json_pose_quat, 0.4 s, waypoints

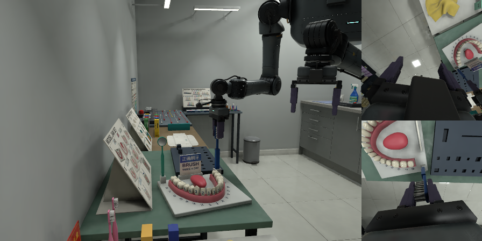R 276 -399 212, 0 0 -100, -66 -75 0, 31. L 462 -34 369, 0 0 -100, 0 -100 0, 94. Base. Camera 1256 -13 467, -85 -50 -18, -51 86 -1
{"right": {"position": [0.276, -0.399, 0.212], "rotation": [0.001, -0.935, 0.354, 0.002], "gripper": 0.031}, "left": {"position": [0.462, -0.034, 0.369], "rotation": [0.000, 1.000, 0.000, 0.000], "gripper": 0.094}, "base": [0.000, 0.000, 0.000]}

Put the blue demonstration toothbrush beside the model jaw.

{"right": {"position": [0.276, -0.399, 0.211], "rotation": [0.002, -0.935, 0.354, 0.002], "gripper": 0.045}}
